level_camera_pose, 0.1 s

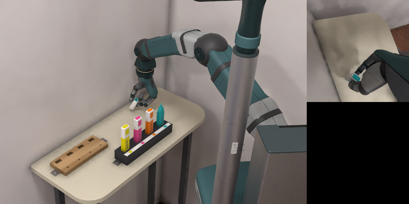R -30 1037 1535, -59 80 12, 78 60 -16, 7, tips 15 30 124, 16 61 125, 6 44 73. Base. Camera 1083, 2 56 83, 100 -3 0
R492759634441580512578560484007t500500500i500500500m500500500 B500500500

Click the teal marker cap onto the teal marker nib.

R492757634441580512578560484000t500504499i500497499m500500497
